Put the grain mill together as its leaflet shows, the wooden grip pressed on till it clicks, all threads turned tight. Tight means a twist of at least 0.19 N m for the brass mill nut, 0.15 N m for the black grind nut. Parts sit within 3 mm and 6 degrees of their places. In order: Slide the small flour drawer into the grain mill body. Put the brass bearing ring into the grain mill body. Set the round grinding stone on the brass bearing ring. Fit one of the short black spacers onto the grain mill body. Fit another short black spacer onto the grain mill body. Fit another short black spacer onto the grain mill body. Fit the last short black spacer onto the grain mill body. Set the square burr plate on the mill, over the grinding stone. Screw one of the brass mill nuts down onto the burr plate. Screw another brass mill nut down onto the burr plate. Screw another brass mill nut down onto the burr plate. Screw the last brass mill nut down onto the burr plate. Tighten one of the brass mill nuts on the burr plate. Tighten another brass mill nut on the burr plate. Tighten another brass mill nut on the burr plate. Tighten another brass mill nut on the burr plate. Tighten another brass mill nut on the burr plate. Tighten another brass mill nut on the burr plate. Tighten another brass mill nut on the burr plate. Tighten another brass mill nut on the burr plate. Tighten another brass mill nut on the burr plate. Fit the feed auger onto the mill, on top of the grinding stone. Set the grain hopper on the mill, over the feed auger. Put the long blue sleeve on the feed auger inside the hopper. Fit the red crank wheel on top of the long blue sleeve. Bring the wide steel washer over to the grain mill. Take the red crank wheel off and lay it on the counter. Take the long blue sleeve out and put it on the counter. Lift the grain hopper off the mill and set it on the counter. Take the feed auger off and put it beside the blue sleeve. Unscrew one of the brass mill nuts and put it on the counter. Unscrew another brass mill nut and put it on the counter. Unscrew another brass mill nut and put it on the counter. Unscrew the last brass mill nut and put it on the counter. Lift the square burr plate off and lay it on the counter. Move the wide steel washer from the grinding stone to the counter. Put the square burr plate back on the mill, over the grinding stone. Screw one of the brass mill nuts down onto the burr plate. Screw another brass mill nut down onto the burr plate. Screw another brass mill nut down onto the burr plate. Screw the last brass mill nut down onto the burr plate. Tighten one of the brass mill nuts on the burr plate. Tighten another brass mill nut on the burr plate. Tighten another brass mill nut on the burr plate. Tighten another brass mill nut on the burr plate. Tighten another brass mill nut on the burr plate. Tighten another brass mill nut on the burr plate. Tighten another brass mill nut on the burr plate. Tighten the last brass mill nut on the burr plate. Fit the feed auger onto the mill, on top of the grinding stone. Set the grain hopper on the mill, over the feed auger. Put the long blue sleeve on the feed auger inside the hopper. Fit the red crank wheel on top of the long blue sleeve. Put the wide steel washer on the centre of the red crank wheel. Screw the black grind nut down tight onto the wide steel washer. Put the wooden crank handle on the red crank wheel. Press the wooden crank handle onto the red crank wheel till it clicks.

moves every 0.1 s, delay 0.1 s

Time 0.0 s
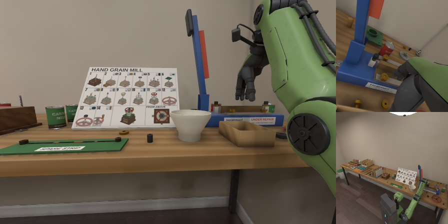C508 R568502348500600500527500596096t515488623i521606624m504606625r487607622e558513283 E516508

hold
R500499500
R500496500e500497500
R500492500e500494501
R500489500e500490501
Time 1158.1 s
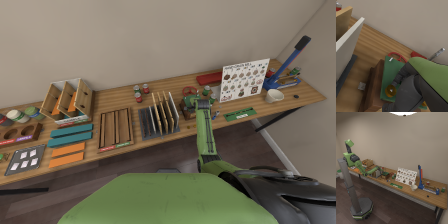C558 R545669361500600500504500600022t515522624i514576626m506543574r490540566e548631263 E500558

R499500486499500500500i501494499
R493500489500498500500i501495500
R488500492500496500500i501494500
R484500496500495500500
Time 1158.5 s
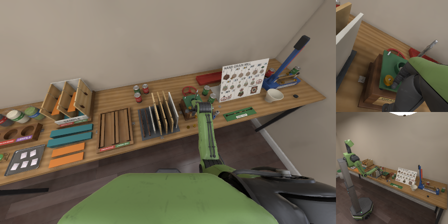C558 R546669356500600500505500600021t515522624i514573625m506543574r490540566e549633259 E500558

R482501502500495500500i501498500
R483501508500495500500i501501500
R489501513i500504501
R497500514i500504501
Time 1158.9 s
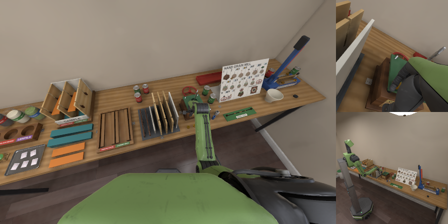C558 R540669356500600501498499600017t515522624i516566625m506543574r490540566e546633260 E500558

R504499513500501500500
R508499510500502500500i499504500
R507500506
Ri498504500
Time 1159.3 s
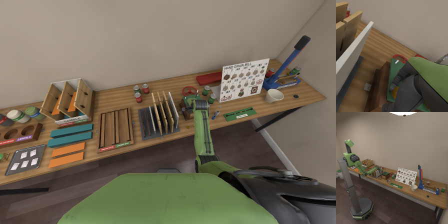C558 R540669361500600500498500600018t515522624i517569626m506543574r490540566e545631264 E500558

R504500500500501500500
Ri498501500
Ri498499500
hold
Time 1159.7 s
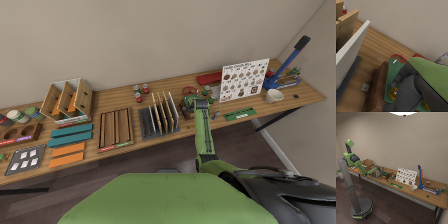C558 R541669361500600500499500600021t515522624i515574626m506543574r490540566e546631265 E500558

Ri499497499
R504500499i500496499
R510500499500503500500i500495499
R514500497500504500500
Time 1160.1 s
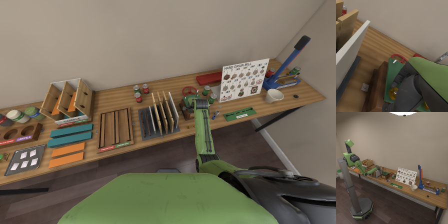C558 R541669361500600500500500600021t515522624i514574625m506543574r490540566e546631264 E500558

R514500492500504500500i500494499
R511501487500503500500i500493499
R505501484i501492499
R498500485499500500500i501491499
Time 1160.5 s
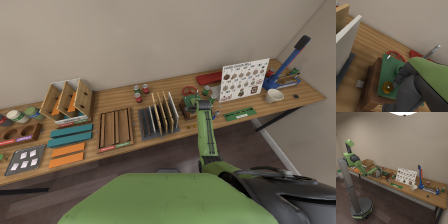C558 R546669359500600501505499600022t515522624i514574625m506543574r490540566e549632262 E500558

R491500487499498500500
R486500492500496500500i501493499
R483500498500495500500
R484501504500495500500i500501501
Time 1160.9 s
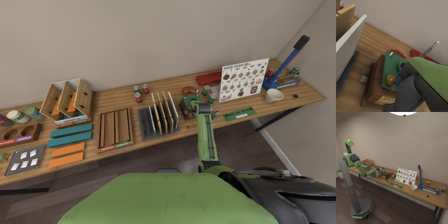C558 R544669355500600500503500600017t515522624i515565624m506543574r490540566e547633259 E500558

R488501509500496500500i500504501
R494501512i500505501
R500499513i500506501
R506500512500502500500i499506501
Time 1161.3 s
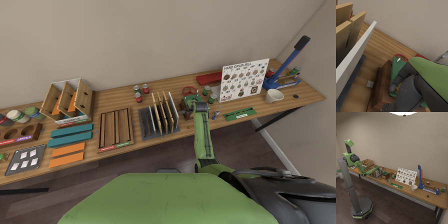C558 R539669358500600501497499600018t515522624i516567625m506543574r490540566e545632262 E500558

R511500509500503500500i499505500
R515500505500504500500i498505500
R517500498500505500500
R516500492500505500500
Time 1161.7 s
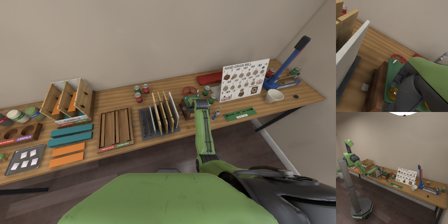C558 R543669361500600500501500600022t515523624i515575626m506543574r490540566e548631264 E500558

R510500488i499497500
R503500486i500495500
R497500487i500495500
R492500489499498500500i501492499
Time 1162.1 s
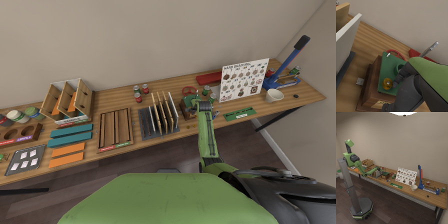C558 R546669358500600501505499600023t515522624i513577626m506543574r490540566e549632261 E500558

R486500493499496500500i502491499
R482500497500495500500i502492499
R481501504500495500500i501497500
R484501510500496500500i500501500
